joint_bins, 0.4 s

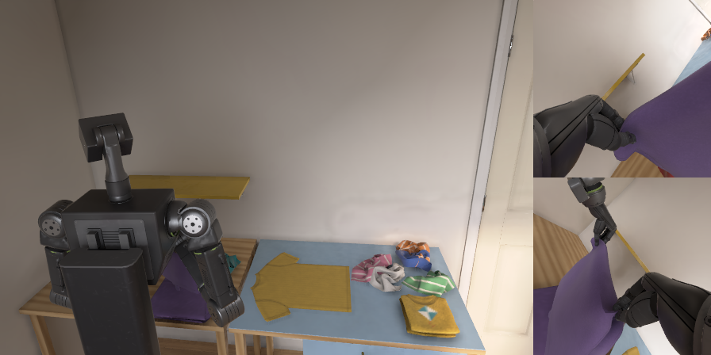R joints -8 15 -41 139 -24 -72 21, 380 -47 1102, 38 -1 -92, 88 31 36, 0, tips 8 36 104, 17 44 106, 4 50 105, -10 41 101, -23 40 92. L joints 1 13 -7 118 28 -51 -17, 525 138 1101, 47 -16 -87, -76 42 -49, 2, tips 17 -30 106, 16 -47 107, 2 -41 107, -10 -38 102, -24 -40 92. Torso joints 939. Base. Camera -921 -515 1906, 93 9 -36, 8 -100 -5

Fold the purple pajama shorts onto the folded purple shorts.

128 128 128 128 128 128 128 0 128 128 128 128 128 128 128 128 128 128 128 128 128 128 128 128 128 128 128 127 128 128 0 128 128 128 128 128 128 128 128 128 128 128 128 128 128 128 128 128 128 128
